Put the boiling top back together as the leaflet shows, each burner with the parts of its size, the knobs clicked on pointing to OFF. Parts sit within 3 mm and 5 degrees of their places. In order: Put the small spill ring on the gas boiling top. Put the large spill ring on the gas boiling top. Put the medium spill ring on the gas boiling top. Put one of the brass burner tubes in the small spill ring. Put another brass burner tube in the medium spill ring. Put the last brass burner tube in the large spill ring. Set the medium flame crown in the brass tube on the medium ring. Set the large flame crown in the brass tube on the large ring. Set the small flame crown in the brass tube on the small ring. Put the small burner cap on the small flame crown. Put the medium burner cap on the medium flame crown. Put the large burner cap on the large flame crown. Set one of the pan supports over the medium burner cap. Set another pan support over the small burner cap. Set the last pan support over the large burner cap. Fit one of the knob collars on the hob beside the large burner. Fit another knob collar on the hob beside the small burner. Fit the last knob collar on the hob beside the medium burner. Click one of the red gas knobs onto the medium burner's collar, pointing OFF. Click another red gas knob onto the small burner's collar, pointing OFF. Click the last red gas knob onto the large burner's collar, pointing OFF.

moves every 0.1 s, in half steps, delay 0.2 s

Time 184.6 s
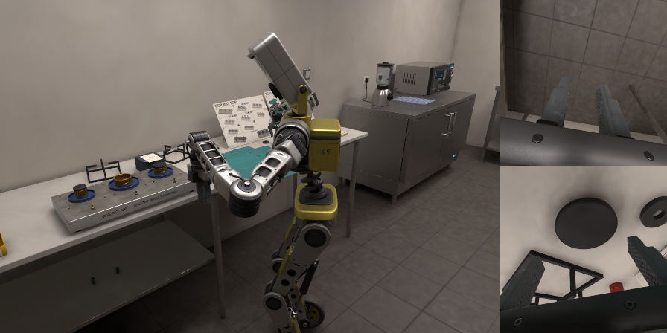C522 R548666777516592537408500540098e578594700 L459641516500600500564500423030e496608457

hold
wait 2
R498506502500494498500
R496512502500486498500
R494518502500482500500
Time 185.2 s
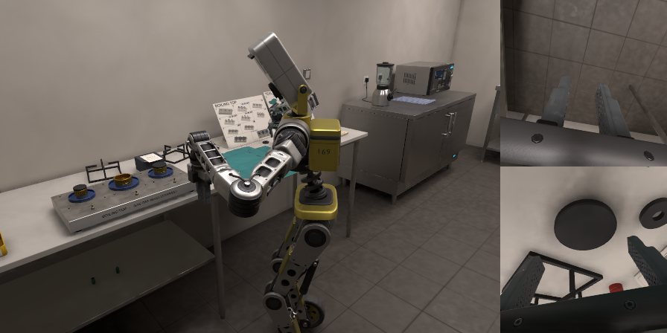C522 R548667777516591537408500540098e578594700 L459641516500600500564500423030e496608457

R494522504500482502500
R494524504500484500500
R496524502502488500500
R500522500
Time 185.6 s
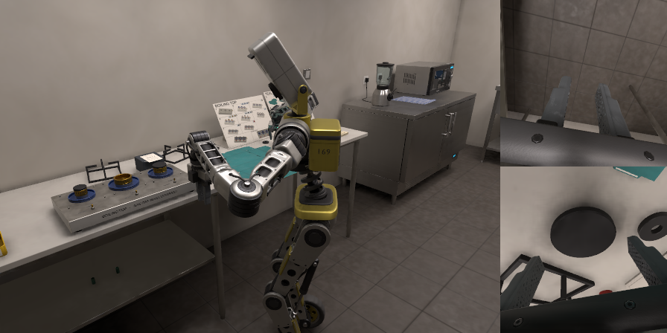C522 R546670778512592539404500529098e578595701 L459641516500600500564500423030e496608457

R500518500
R500510500
hold
hold
